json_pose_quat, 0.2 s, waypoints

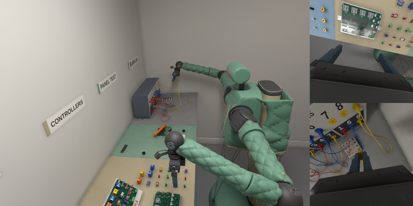R 667 -834 258, 41 -12 -91, -29 -96 0, 11. L 456 698 256, 0 0 -100, 0 -100 0, 110. Base. Camera 336 1439 987, 23 -89 -40, -97 -21 -10
{"right": {"position": [0.667, -0.834, 0.258], "rotation": [0.032, 0.966, -0.142, 0.215], "gripper": 0.011}, "left": {"position": [0.456, 0.698, 0.256], "rotation": [0.001, -1.000, -0.001, 0.001], "gripper": 0.110}, "base": [0.000, 0.000, 0.000]}

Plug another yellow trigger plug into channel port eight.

{"right": {"position": [0.720, -0.839, 0.247], "rotation": [0.015, 0.974, -0.066, 0.216], "gripper": 0.000}, "left": {"position": [0.457, 0.698, 0.256], "rotation": [0.000, -1.000, -0.001, 0.001]}}
